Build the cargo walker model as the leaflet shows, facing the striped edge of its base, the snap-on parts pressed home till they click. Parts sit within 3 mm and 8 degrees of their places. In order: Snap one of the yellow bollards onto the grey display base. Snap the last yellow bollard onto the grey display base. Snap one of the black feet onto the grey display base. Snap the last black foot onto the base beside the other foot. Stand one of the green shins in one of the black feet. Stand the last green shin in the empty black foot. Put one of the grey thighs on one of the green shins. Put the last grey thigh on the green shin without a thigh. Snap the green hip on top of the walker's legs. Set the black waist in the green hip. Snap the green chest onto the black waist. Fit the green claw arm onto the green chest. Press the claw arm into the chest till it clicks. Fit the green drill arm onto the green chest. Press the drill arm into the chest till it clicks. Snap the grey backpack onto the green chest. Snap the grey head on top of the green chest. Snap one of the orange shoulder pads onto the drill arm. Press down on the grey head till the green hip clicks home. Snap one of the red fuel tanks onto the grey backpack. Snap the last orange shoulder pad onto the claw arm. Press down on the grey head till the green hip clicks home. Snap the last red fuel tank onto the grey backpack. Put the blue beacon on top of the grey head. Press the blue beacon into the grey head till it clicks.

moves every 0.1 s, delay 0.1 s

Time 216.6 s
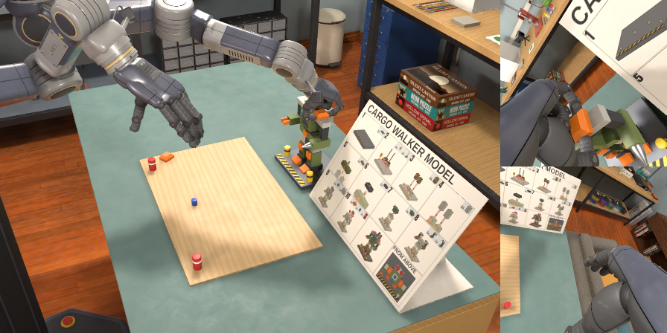C535 R461626452500600500597500476096t515488623i521606624m504606625r487607622l472604602e397622501 L542682555491597523408501460016t517474605i520431607m507455563r490457556l478459551e451616564

L497502501t500504501i501499500
L497497500t499504501i500498500
L497488500t498506501i499494500m500501503r500501502l500501501
L498474500t499506501i497493501m500502507r500503504l501503503
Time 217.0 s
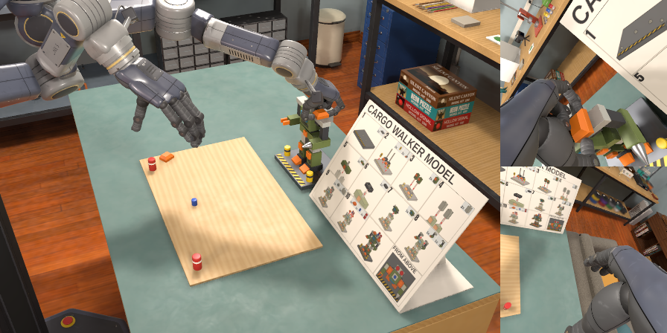C535 R461626452500600500597500476096t515488623i521606624m504606625r487607622l472604602e397622501 L542680556490597523408501460023t516479605i520428606m507455563r490458556l478459551e451615565

L498464499t500504501i497495501m500502507r500502506l501502505
L498468499i497498501m500501507r500501504
L498479499m500500505l500500502
L498490499r500500502l500500502
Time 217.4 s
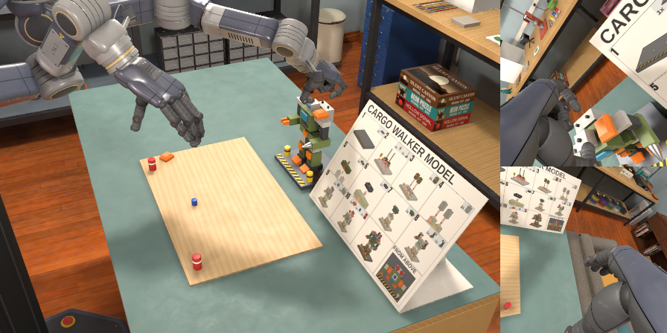C535 R461626452500600500597500476096t515488623i521606624m504606625r487607622l472604602e397622501 L542668556490597523408501460028t516483606i517423608m507457572r490460562l479461556e451609567

Lm500499502r500500502
Lr500500502
Lr500500502l501500502
Lr500500502
hold
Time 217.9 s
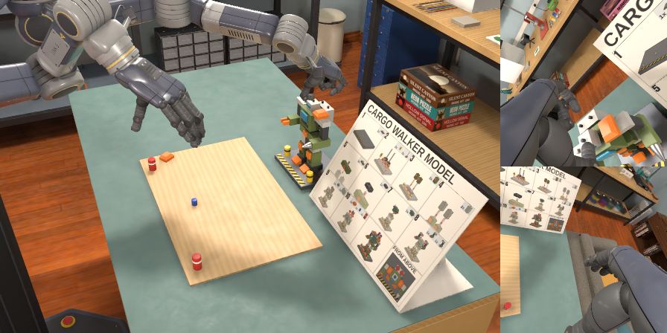C535 R461626452500600500597500476096t515488623i521606624m504606625r487607622l472604602e397622501 L542667556490597523408500460028t516483606i517423608m507456574r490460566l479461559e451609567

Lr500500501l500500501
Lt501502504i499497505
Lt504509512i498488514
Lt500519517i498478516
Lt498525512i500477509
Lt498519505i501486502
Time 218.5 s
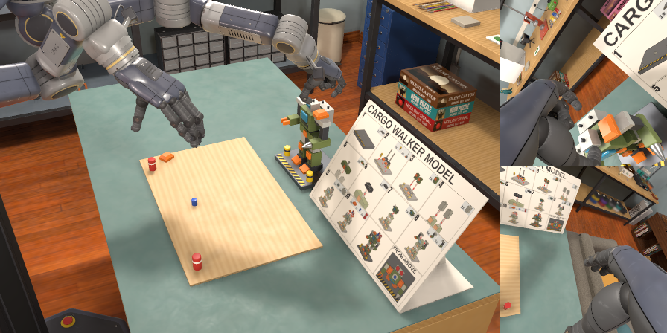C535 R461626452500600500597500476096t515488623i521606624m504606625r487607622l472604602e397622501 L542667556490597523408500460051t518496622i514404624m507456574r490460566l479461560e451609567

Lt499511500i501494500
Lt499504499
hold
L498498500t500492501i500504501
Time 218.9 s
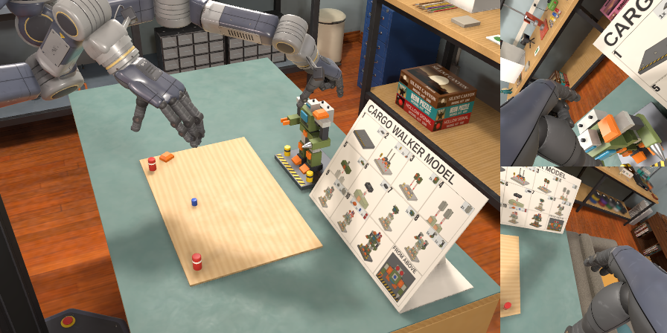C535 R461626452500600500597500476096t515488623i521606624m504606625r487607622l472604602e397622501 L542667556490597523408500460071t515512623i515395624m507456574r490460566l479461560e451609567

L497498503497500499500t500484501i500511501
L495498507494500497500t500485501i500512501e493498516
L491498515489500495500t500488500i500509499e485497532
L488497520484501494500t500487500i500509499e480504541
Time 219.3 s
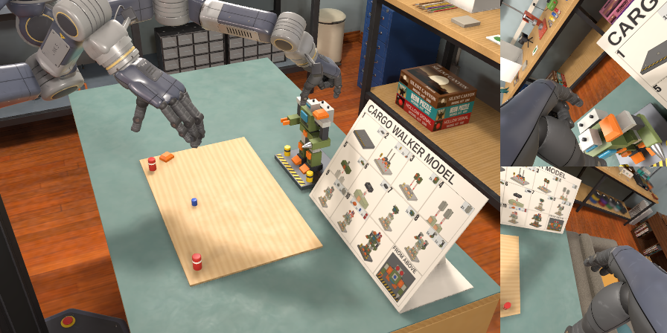C535 R461626452500600500597500476096t515488623i521606624m504606625r487607622l472604602e397622501 L541667558493598517408501460049t515497624i515408626m507456574r490460566l479461560e447608576

L490496517487501495500t500486500i500511500e482506532
L494497510492500496500t500493500i500513500
L497498502496500498500t500497500i500511500
Lt500498500i500505500
